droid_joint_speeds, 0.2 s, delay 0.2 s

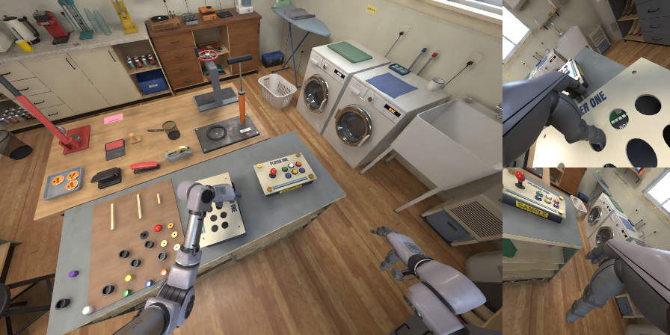R joints -30 65 126 28 -50 44, 399 -421 194, 0 0 -100, 100 0 0, 96, tips 15 -12 123, 26 105 124, 5 106 125, -16 106 122, -40 102 103. L joints 8 -1 107 32 -91 -54, 479 165 128, 8 -3 -100, -48 87 -6, 59, tips 15 -10 124, 24 -84 125, 5 -84 125, -12 -43 56, -28 -40 51. Torso joints 775. Base. Head 11 57. Camera 228 14 855, 53 11 -84, 20 -98 0

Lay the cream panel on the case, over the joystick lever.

[-0.02, 0.03, 0.00, 0.00, 0.02, 0.03, 0.00, 0.000, 0.000, 0.000, 0.000, 0.000, 0.000, 0.000, 0.000, 0.000, 0.000, 0.000, 0.000, 0.000, 0.000, 0.000, 0.00, 0.00, 0.00, 0.02, 0.00, -0.01, 0.54, 0.000, 0.000, 0.000, 0.000, 0.000, 0.000, 0.000, 0.000, 0.000, 0.000, 0.000, 0.000, 0.000, 0.000, 0.000, 0.000, 0.000, 0.000, 0.00, 0.00, 0.00]
